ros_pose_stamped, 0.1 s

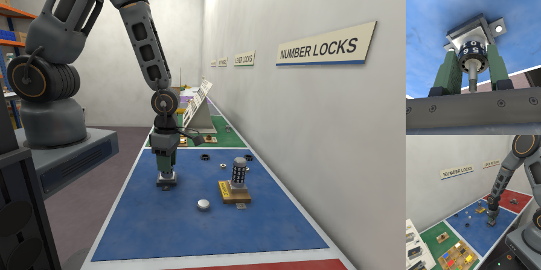R 121 -303 62, 0 1 -100, -100 -1 0, 36. Base. Camera -374 -503 338, 93 18 -32, 20 -98 5
pose: {position: {x: 0.1212, y: -0.3031, z: 0.0620}, orientation: {x: -0.710, y: 0.704, z: 0.003, w: 0.002}}
gripper: {position: 0.0360}
base: {forward: 0.0000, left: 0.0000, turn_left: 0.000}

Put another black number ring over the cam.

pose: {position: {x: 0.1212, y: -0.3030, z: 0.0612}, orientation: {x: -0.710, y: 0.704, z: 0.003, w: 0.002}}
gripper: {position: 0.0492}
